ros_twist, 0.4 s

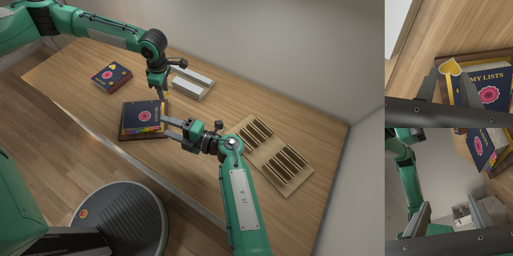R 476 -73 169, -32 94 -9, -12 -14 -98, 60. L 593 94 97, -4 -2 -100, -86 -51 5, 36. Base. Camera 344 -337 659, 33 36 -87, 70 -71 -3

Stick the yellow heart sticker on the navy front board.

right_twist: {linear: {x: 0.000, y: 0.000, z: 0.000}, angular: {x: 0.00, y: 0.00, z: 0.00}}
right_gripper: {position: 0.060}
left_twist: {linear: {x: -0.065, y: -0.003, z: 0.003}, angular: {x: -0.02, y: -0.08, z: -1.42}}
left_gripper: {position: 0.034}
cmd_vel: {linear: {x: 0.000, y: 0.000}, angular: {z: 0.000}}
